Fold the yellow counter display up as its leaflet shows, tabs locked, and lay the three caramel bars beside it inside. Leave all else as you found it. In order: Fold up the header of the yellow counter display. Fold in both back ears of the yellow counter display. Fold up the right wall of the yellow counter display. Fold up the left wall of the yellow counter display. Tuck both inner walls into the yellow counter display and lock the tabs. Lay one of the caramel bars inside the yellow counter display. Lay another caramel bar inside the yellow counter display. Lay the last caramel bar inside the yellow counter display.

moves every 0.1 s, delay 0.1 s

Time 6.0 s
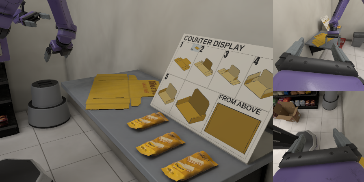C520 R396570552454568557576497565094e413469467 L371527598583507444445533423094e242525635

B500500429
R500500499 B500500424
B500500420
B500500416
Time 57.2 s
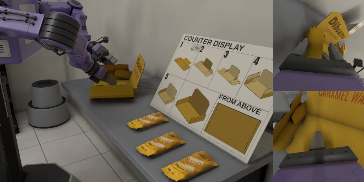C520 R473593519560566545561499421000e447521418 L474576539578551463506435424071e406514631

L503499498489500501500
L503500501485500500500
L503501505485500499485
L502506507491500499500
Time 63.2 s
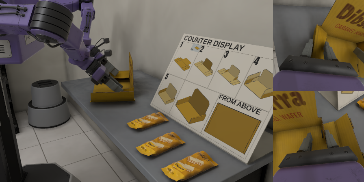C520 R482589487573568501508493401046e444513411 L474586539574567495508484402039e427503612

hold
L500502500500500500497
L500502500500500500496
L500502500500500500514
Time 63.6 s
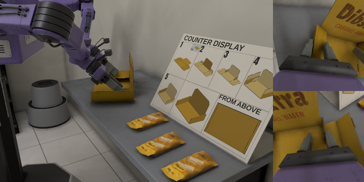C520 R482589487573568501508493401046e444513412 L474586539574567495508484402037e427503612

hold
L500502500501500500494
hold
R500497500 L500503501
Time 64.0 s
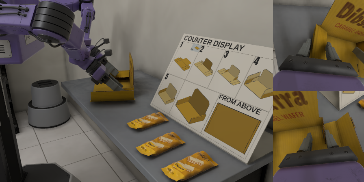C520 R482589487573568501508493401046e444513412 L474586539574567496508484402039e427503611

R501481496501500500500
R502464491504500501503
R502459479510500501500
R500465469515500502485
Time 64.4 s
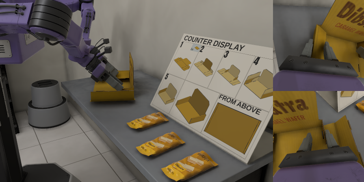C520 R482582486573568503508495400049e440509405 L474586539574567496508485402039e427503611

R498475459520500502500
R498481455522500502485
R499489452523500502500
R501498452523500502500
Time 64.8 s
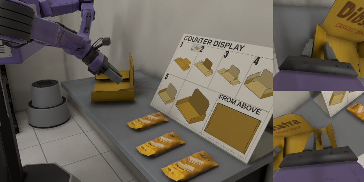C520 R481573472572567518508518402023e416513383 L474586539574567496508485402038e427503611

R502509453523500502500
R503519457524500502513
R503530470524500501500
R502536485522500501500
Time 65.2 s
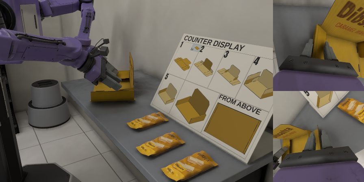C520 R482576457570562536507544410036e392517374 L474586539574567496508485402038e427503611

R500530497515499501500
R499517501508499501500
hold
hold
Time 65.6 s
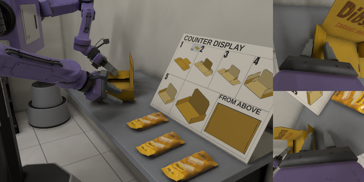C520 R482584455570555546507559419036e392518375 L474586539574567496508485402038e427503611

hold
L502505503507500501500
L503508505515500502490
L503509507521500503500
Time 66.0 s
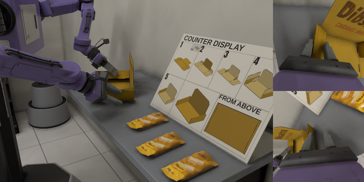C520 R482584455570555546507559419036e392518375 L474587539574567498508488401038e429502609

L502508506522500503493
L502506505521500502500
L501504504518500502500
R500500501 L501504505510500501500
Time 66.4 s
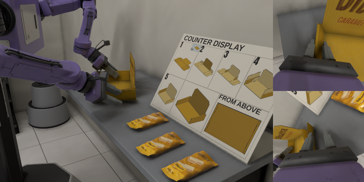C520 R482584455570555546507559419036e392518375 L475588541573567514507512401029e434498597

L500505507502499501500
L500505507498499501490e498500503
L500505506499499501490e499500502
L500505504501499501490
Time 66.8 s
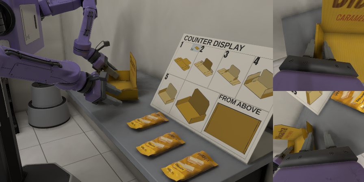C520 R482584455570555546507559419036e392518374 L475589542573567515507514401028e434498598

L500504503502500501490
L500504503502499501490
hold
hold
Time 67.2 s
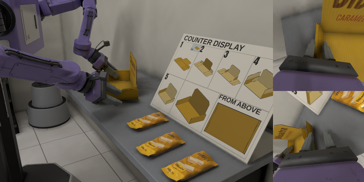C520 R482584455570555546507559419036e392518375 L475589542573567515507514401027e434498598

hold
L500502503495499501500
L500500504488499500500
L500500504483500500500
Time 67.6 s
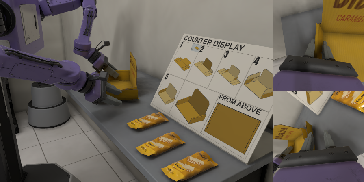C520 R482585455570555546507559420036e392518375 L475588542573567513508511401026e433498599

L500500504484500499490
L500500502489500499490
L500501501494500499490
L500501500498500500490
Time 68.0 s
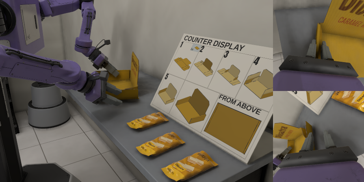C520 R482584455570555546507559419036e392518375 L475588543573568501508494401020e428501609

L500501500500500500490
L500501500501500500490
hold
hold
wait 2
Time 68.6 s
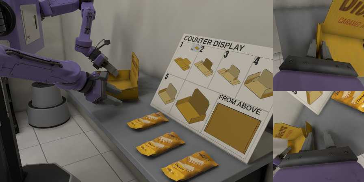C520 R482584455570555546507559419036e392518374 L475588543574568500508492401019e427502611

R509501509501497500500
R516502516502495500500
R516499521503495500500
R508496519503497501500
R500493517503499501500
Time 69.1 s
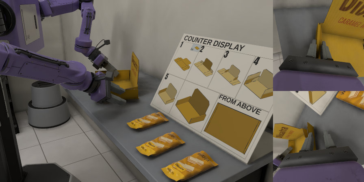C520 R486585459568554550510560421036e398518376 L475588543574568501508492401019e427502611

R497492517
R497491521503500500500
R497491525503500500504
R496493529504500500500
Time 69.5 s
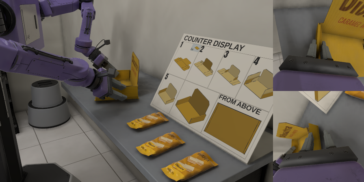C520 R486582466567553552510563423036e403517377 L475588543574568500508492401019e427502611

R496497528
R497499521502500500500
hold
R499500504
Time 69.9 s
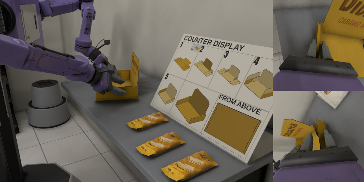C520 R485581474567552553510565425040e408518379 L475588543574568501508492401019e427502611

hold
hold
hold
hold
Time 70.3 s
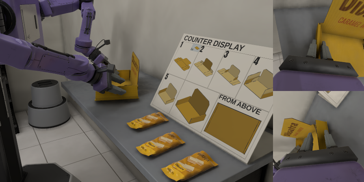C520 R485581475567551554510565425040e409518379 L475588543574568501508492401018e427502611

R503501497495497503500
R506502493490495505504
R509503490486494506500e509486503
R509506490485494507500e512484506 Le501499498
